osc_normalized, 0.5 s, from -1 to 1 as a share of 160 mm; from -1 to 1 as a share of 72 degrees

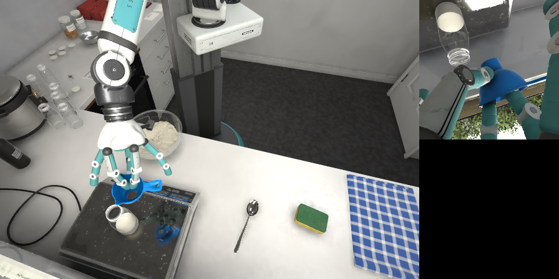R 604 -504 300, 58 -25 -78, 76 -17 62, 1, tips 0 -5 146, 89 -29 145, 6 8 148, -6 9 147, -90 -29 145. Camera 892 -435 767, -53 27 -81, 47 88 -2

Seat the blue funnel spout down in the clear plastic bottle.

[-0.026, -0.294, -0.105, 0.061, -0.032, -0.114, 1.00, 0.000, 0.000, 0.000, 0.000, 0.000, 0.000, 0.000, 0.000, 0.000, -0.001, -0.003, 0.007, 0.000, 0.000, 0.000]
